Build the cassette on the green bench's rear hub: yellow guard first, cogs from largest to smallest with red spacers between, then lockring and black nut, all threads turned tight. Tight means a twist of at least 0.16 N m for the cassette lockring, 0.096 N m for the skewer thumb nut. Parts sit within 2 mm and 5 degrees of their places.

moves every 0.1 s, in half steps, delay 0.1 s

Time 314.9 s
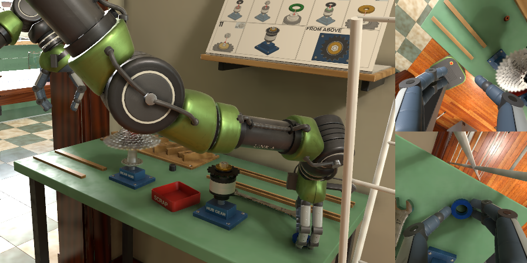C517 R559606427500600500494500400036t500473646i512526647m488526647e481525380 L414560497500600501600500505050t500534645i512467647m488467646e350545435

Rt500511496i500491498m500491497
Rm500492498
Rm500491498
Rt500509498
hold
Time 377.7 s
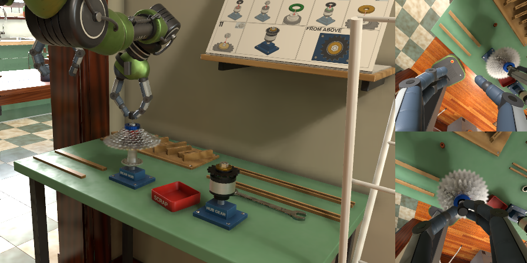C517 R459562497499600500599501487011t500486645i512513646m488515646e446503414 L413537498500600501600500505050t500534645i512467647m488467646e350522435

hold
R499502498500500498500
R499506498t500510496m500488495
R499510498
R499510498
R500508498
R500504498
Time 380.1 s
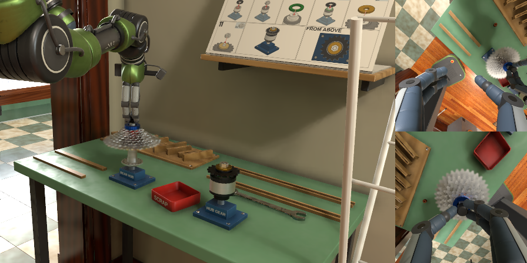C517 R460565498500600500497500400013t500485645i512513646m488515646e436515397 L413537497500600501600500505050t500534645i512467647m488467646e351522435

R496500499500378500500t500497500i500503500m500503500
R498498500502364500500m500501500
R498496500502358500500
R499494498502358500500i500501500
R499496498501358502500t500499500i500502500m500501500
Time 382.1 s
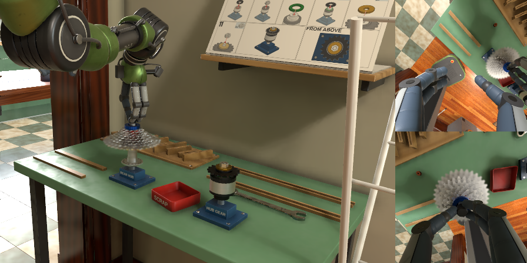C517 R460565498500600498554498416010t500485645i512511646m488514647e441512402 L413537498500600501600500505050t500534645i512467647m488467646e350522435

R498496500504592499500t500503499i500498499m500497499
R498496500504546499500t500499500i500501500m500501500
R496498499502476499500t500498500i500502500m500502500
R496498499500416498500t500497500i500503500m500503500
R496498499498378500500t500496500i500504500m500504500
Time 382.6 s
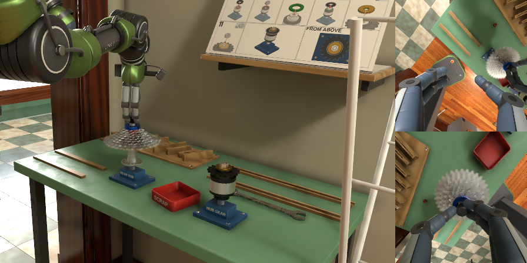C517 R460565498500600500501500400014t500483645i512513647m488516647e437515397 L413537497500600501600500505050t500534645i512467647m488467646e351522435

R496498499500362500500
R498496500501358502500t500499500
R499496498501358502500i500501499
R499496498501358502500i500502500
R499496496500358502500t500504500i500496500m500494499
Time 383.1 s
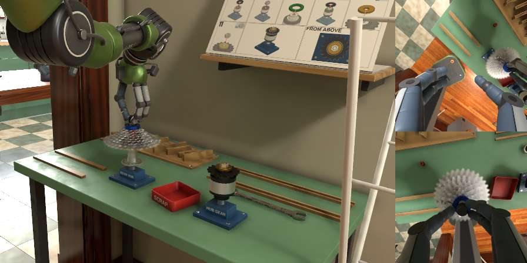C517 R459565498501600499584499445021t500480645i512517647m488519647e444508407 L413537498500600501600500505050t500534645i512467647m488467646e350522435

R499496496500360502500t500505500
R497496495500368502500t500505500i500495500m500494500
R497496495500410502500t500499500i500495500m500495500
R497496495500464502500t500499500i500495500m500501500
R499498498500532500500t500504499i500498499m500497499
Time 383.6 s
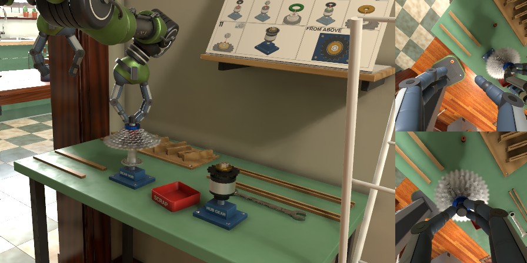C517 R459565497500600500592499538014t500483646i512513647m488515647e448494423 L413537498500600501600500505050t500534645i512467647m488467646e350522435

R499498498500584500500t500510497i500495497m500493497
R499498498500620500500t500513495i500492496m500490496
R499498498502634500500t500509497i500494498m500492497
R500498498502640500500t500510496i500493497m500491496
R500498498502642500500t500511496m500490496
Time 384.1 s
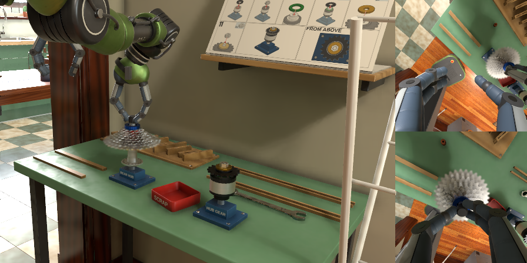C517 R459565498501600499600499494011t500485645i512511646m488514647e446503414 L413537497500600501600500505050t500534645i512467647m488467646e350522435

R500496498502644500500t500512495i500491496m500489496
R500496498502642500500i500492497
R500496498504638499500
R498496500504628499500
R498496500504590499500
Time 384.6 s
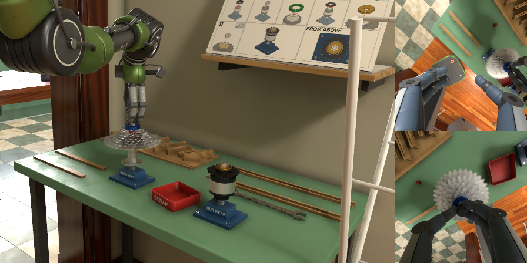C517 R460565498500600498535498406010t500485645i512511646m488514646e439513400 L413537498500600501600500505050t500534645i512467647m488467646e350522435

hold
R498496500502516499500
hold
hold
hold
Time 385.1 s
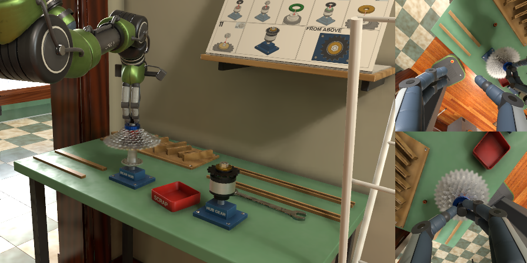C517 R460565498500600500496500400010t500486645i512511646m488514647e436515397 L413537497500600501600500505050t500534645i512467647m488467646e351522435

R498496500500504498500t500506498i500496499m500494498
R498496500500498498500t500499500i500499500m500499500
R496496499500460500500t500498500i500501500m500501500
R496498499500412500500t500497500i500503500m500502500
R496498499500376500500t500497500i500504500m500504500
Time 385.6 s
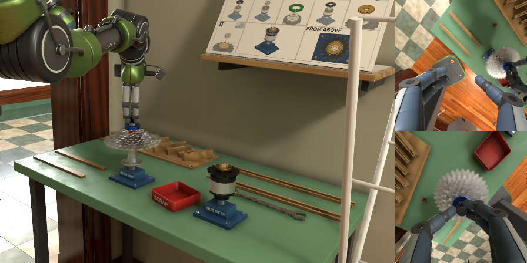C517 R460565498500600499508499400014t500483645i512513647m488515647e436515397 L413537497500600501600500505050t500534645i512467647m488467646e350522435

R496498499502362500500t500497500m500504500
R496496499501358502500t500498500i500502499
R499496498501358502500t500500499
R499496498501358502500t500501500i500502500
R499496498500358502500t500503500i500496500m500495499
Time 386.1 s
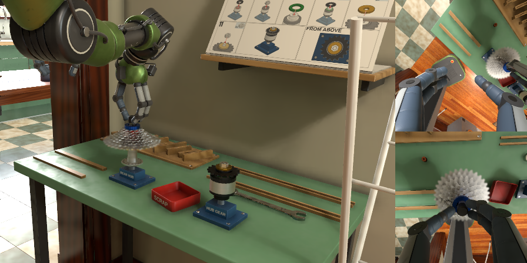C517 R459565498501600500589499455020t500481645i512517646m488519647e443508407 L413537498500600501600500505050t500534645i512467647m488467646e350522435

R499496496500360502500t500503501m500494500
R497496495500368502500t500504500
R497496495500410502500t500502500i500496500m500495500
R497496495500464502500t500499500i500496501m500501500
R499498498500532500500t500503499i500498499m500496498
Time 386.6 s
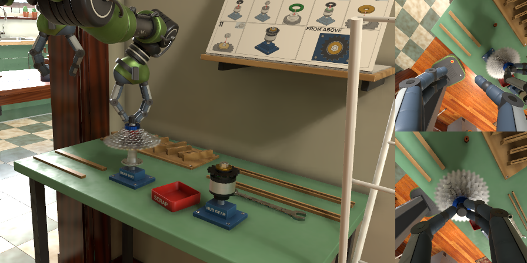C517 R459565497500600500591500541014t500483646i512513647m488515647e448494423 L413537498500600501600500505050t500534645i512467647m488467646e350522435

R499498498500584500500t500508497i500495497m500492497
R499498498500620500500t500512495i500493496m500490496
R499498498500634500500t500510496i500495498m500491497
R499498498502640500500t500510496i500494498m500490496
R500496498502642500500t500511496m500489496
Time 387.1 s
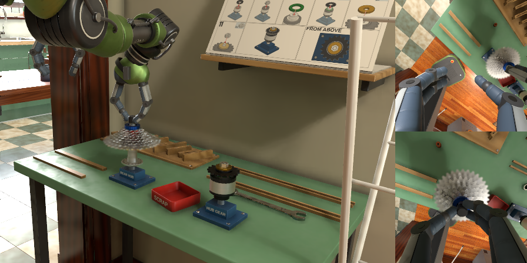C517 R460565498501600499599499484011t500485645i512512646m488514647e446503414 L413537497500600501600500505050t500534645i512467647m488467646e350522435

R500496498502642500500i500493497
R500496498502642500500
R500496498504638499500
R498496500504628499500t500508497i500495498m500492497
R498496500504592499500t500503499i500498499m500497499
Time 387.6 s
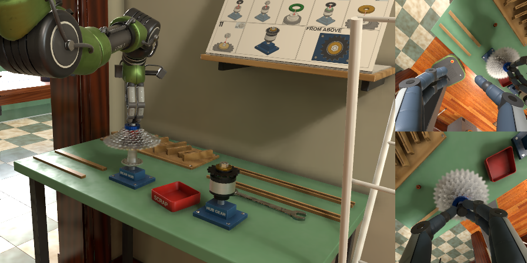C517 R460565498500600498526498403011t500485645i512511646m488514647e439513400 L413537498500600501600500505050t500534645i512467647m488467646e350522435

R498496500504546499500t500499500i500501500m500501500
R496498499502476499500t500498500i500502500m500502500
R496498499500416498500t500497500i500503500m500503500
R496498499499376498500t500497500i500503500m500503500
R498498500500362500500
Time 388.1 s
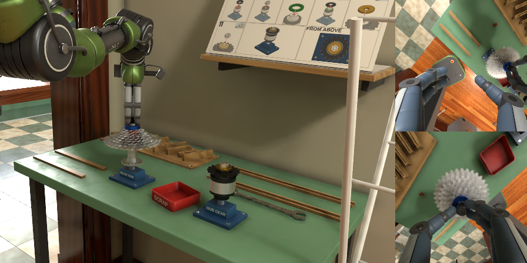C517 R460565498500600499525499403017t500482645i512515646m488517647e437514398 L413537497500600501600500505050t500534645i512467647m488467646e351522435

R498496500502358500500t500499500
R499496498501358502500t500501500
R499496498501358502500t500501500i500502500m500501500
R499496496500360502500t500503501i500497501m500495500
R497496495500360502500t500504501m500494500
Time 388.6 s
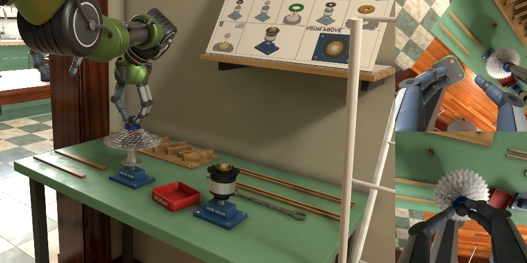C517 R459565498501600500593499464020t500481645i512517646m488519647e445506410 L413537498500600501600500505050t500534645i512467647m488467646e350522435

R497496495500368502500t500504500i500496500m500494499
R497496495500408502500t500500499i500494500m500494500
R497496495500464502500t500500499i500494499m500499499
R499498498500532500500t500501499i500499499m500498499
R499498498500586500500t500507498i500497498m500495498
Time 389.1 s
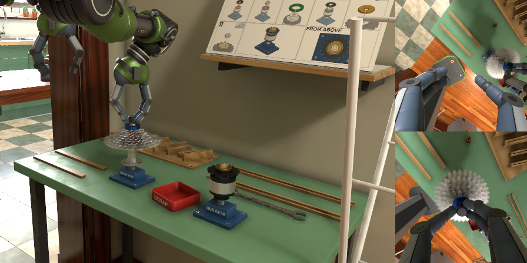C517 R459565497500600500591500541014t500483645i512512647m488515647e448494424 L413538498500600501600500505050t500534645i512467647m488467646e350522435

R499498498500620500500t500511496i500494497m500491496
R499498498502634500500m500491497
R500498498502640500500t500510496i500493497m500490496
R500496498502642500500t500511496i500492497m500489496
R500496498502642500500t500512496m500488496
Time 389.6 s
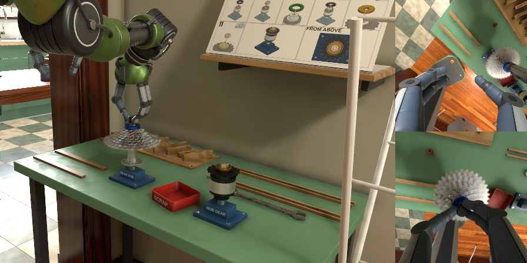C517 R460566498501600499589499454011t500485645i512511646m488514647e445505411 L413537498500600501600500505050t500534645i512467647m488467646e350522435

R500496498504642501500i500492497m500488495
R500496498504638499500
R498496500504628499500t500509497i500494498m500491497
R498496500504592499500t500503499i500498499m500497499
R498496500504546499500t500499500i500501500m500501500
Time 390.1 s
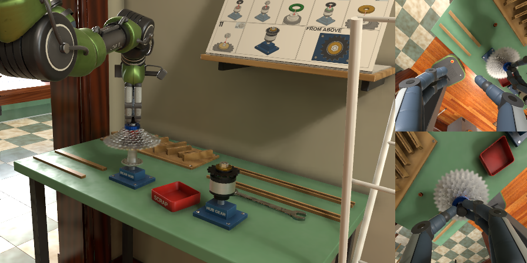C517 R460565498500600499509499400011t500485645i512511646m488514647e438514398 L413537497500600501600500505050t500534645i512467647m488467646e350522435

R496498499502476499500t500498500i500502500m500502500
R496498499500416498500t500497500i500503500m500503500
R496498499499378498500t500496500i500504500m500504500
R498498500500364500500
R498496500501360502500t500499500
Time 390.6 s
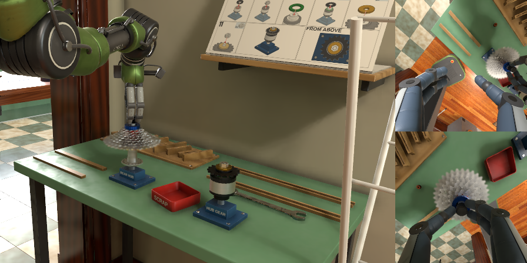C517 R460565498501600499545498410019t500481645i512516647m488518647e439513399 L413537497500600501600500505050t500534645i512467647m488467646e351522435

R499496498501358502500
R499496498501358502500i500502500
R499496496500358502500t500504500i500496500m500494499
R499496496500358502500t500505500
R497496495500366502500t500505500i500495500m500494499
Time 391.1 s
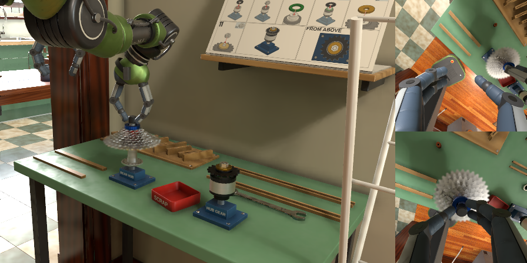C517 R460566498501600500600499495017t500482645i512516647m488517647e446503414 L413537498500600501600500505050t500534645i512467647m488467646e350522435

R495496495500410502500t500500499i500495500m500495500
R497496495500464502500t500499500i500495500m500501500
R499498498500532500500t500502500i500499500m500499500
R499498498500586500500t500507498i500496498m500495498
R499498498500620500500t500511496i500493497m500491497
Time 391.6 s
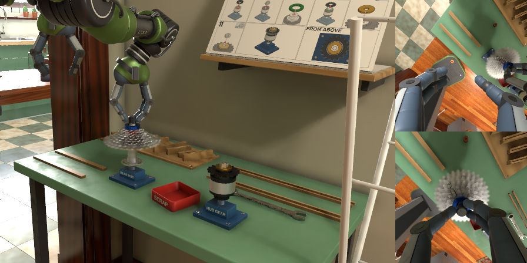C517 R459565497500600500593500537014t500483646i512512647m488515647e448495423 L413538498500600501600500505050t500534645i512467647m488467646e350522435

R499498498500634500500
R500498498502640500500t500510496i500493497m500490496
R500498498502642500500t500511496i500492497m500489496
R500498498504644501500t500512495i500491496
R500496498504642501500
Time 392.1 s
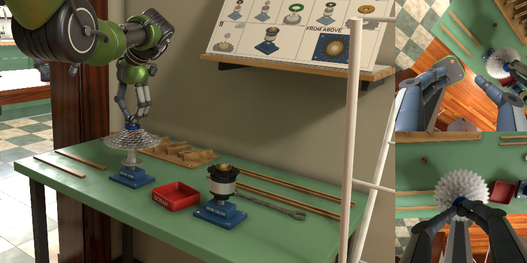C517 R460566498501600499577498437010t500485645i512511646m488514647e444508408 L413537498500600501600500505050t500534645i512467647m488467646e350522435

R499496498504640499500
R498496500504628499500
R498496500504590499500
hold
hold
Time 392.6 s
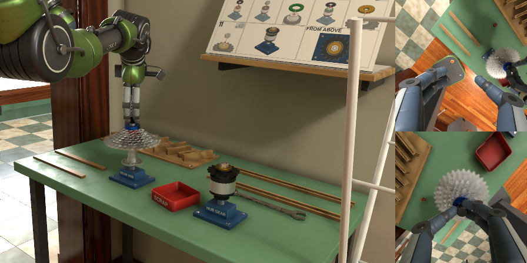C517 R460566498500600499500499400010t500485645i512511646m488514647e437514397 L413537497500600501600500505050t500534645i512467647m488467646e350522435

hold
hold
R498496500500504500500t500509497i500494498m500492497
R498496500500500500500t500503499i500498499m500497499
R496496499500460500500t500499500i500501500m500501500
R494498499500412498500t500498500i500502500m500502500
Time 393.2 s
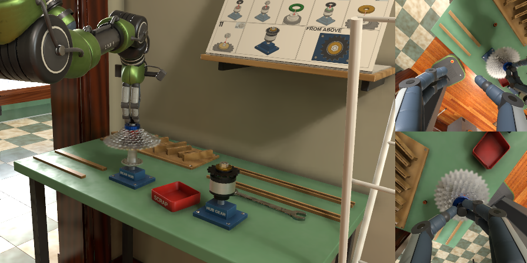C517 R460565498500600500495500400011t500485645i512511646m488515647e436515397 L413537497500600501600500505050t500534645i512467647m488467646e351522435

R494498499500376500500t500497500i500503500m500503500
R496498499502362500500t500497500i500503500m500504500
R498496500501358502500
R498496500501358502500t500499500i500501499
R499496498501358502500i500500499
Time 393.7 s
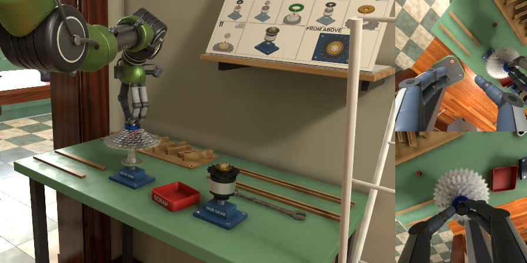C517 R459566497501600499570499429020t500481645i512516647m488519647e442510404 L413537497500600501600500505050t500534645i512467647m488467646e350522435

R499496498500358502500t500504500i500495500m500495500
R499496496500360502500i500496500
R497496495500368502500t500504500i500496500m500494499
R498496493500410502500t500499500i500495500m500494500
R497496495500464502500i500498500m500499500
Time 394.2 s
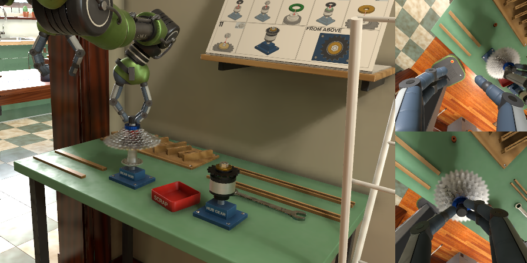C517 R460566498501600500597499525014t500483646i512513646m488515647e448496421 L413537498500600501600500505050t500534645i512467647m488467646e350522435

R499498498500532500500t500505498i500497498m500496498
R499498498500584500500t500511496i500493496m500493496
R498498500500620498500t500512495i500492496m500491496
R498498500502634500500t500509497i500495498m500493497
R500496500502640500500t500509497i500494498m500492497
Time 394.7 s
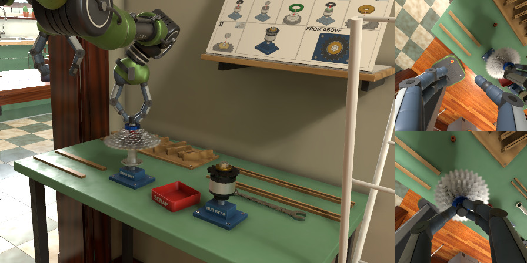C517 R460566497501600500599499514012t500484645i512512646m488514646e447500418 L413537498500600501600500505050t500534645i512467647m488467646e350522435

R500496498502642500500t500507498i500495499
R500496498502642500500i500495498
R500498498502642500500t500508497i500494498
R500498498504638501500t500510496i500493497m500491497
R498496500504628499500t500508497i500495498m500493498
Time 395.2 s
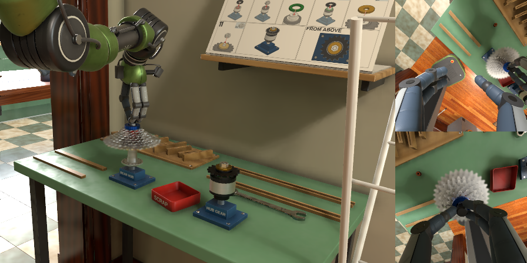C517 R460566498501600498553498415011t500484645i512512646m488514646e441512402 L413537498500600501600500505050t500534645i512467647m488467646e350522435

R498496500504592499500t500502499i500498499m500498499
R498496500502544499500t500499500i500501500m500501500
R496498499500474500500t500497500i500502500m500502500
R497498497498414500500t500496500i500503499m500502499
R497498497498376500500i500502499m500502499
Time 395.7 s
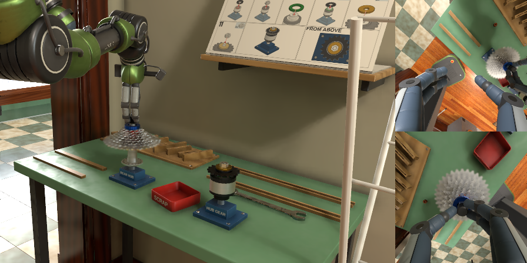C517 R460565498500600500501500400015t500483645i512514646m488516647e436515397 L413537497500600501600500505050t500534645i512467647m488467646e351522435

R497498497500362500500t500499500i500502500m500502500
R496498499501360502500i500503500
R499498498501358502500t500500501m500501500
R499496498501358502500t500499500i500503500m500501500
R499496498500358502500t500502501i500497501m500496500
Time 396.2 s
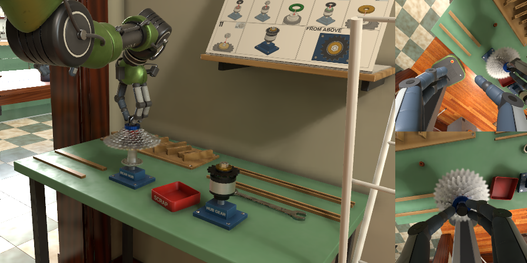C517 R460566498501600499584498445020t500481645i512517646m488518646e443508407 L413537498500600501600500505050t500534645i512467647m488467646e350522435

R497496495500360502500t500504500i500497501
R497496495500368502500i500496500m500496500
R497496495500410502500i500495500m500495500
R497496495500464502500t500499500i500495500m500500501
R499498498500532500500t500499500i500495500m500501500
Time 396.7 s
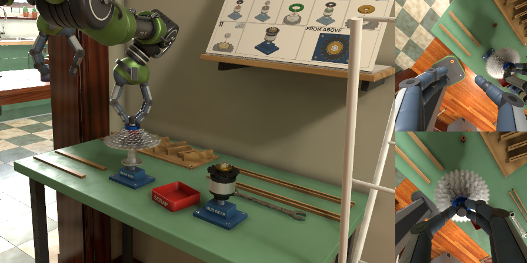C517 R459566497501600501592499538014t500483646i512514647m488515647e448495423 L413537498500600501600500505050t500534645i512467647m488467646e350522435

R499498498500584500500t500503499i500499499m500497499
R499498498500620500500t500508498i500496498m500493498
R499498498500634500500t500512496i500493497m500490497
R499498498502640500500t500512495i500491496m500488495
R500498498502642500500t500512495i500491496m500487495
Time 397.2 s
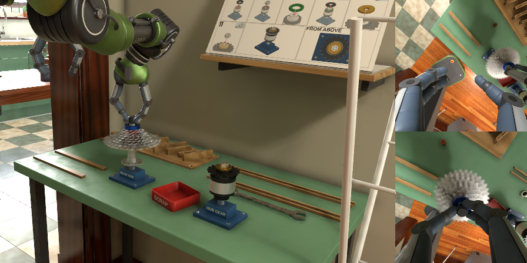C517 R459566498501600499599499484011t500485645i512511646m488515647e446503414 L413537498500600501600500505050t500534645i512467647m488467646e350522435

R500498498504644501500
R500496498504642501500
R499496498504638501500i500492497
R499496498504628499500t500509497i500494498m500491497
R498496500504594499500t500503499i500498499m500497499
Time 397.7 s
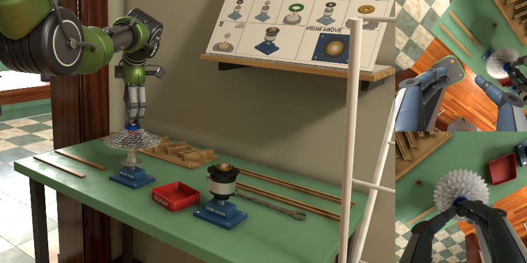C517 R460566498500600498535498407010t500485645i512511646m488514647e439513400 L413537498500600501600500505050t500534645i512467647m488467646e350522435

R498496500504546499500t500499500i500501500m500501500
R496498499502476499500t500498500i500502500m500502500
R496498499500416500500t500497500i500503500m500503500
R496498499500378500500t500497500i500503500m500504500
R496498499500364500500t500497500i500503500
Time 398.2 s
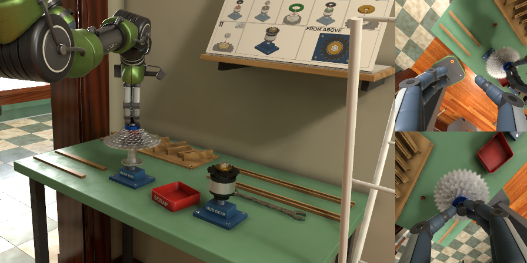C517 R460566498500600500508500400015t500483645i512513646m488516647e437514398 L413537497500600501600500505050t500534645i512467647m488467646e351522435

R496496499502360500500t500499500
R499496498502358500500
R499496498501358502500
R499496498500358502500t500504500i500496500m500494499
R499496496500358502500
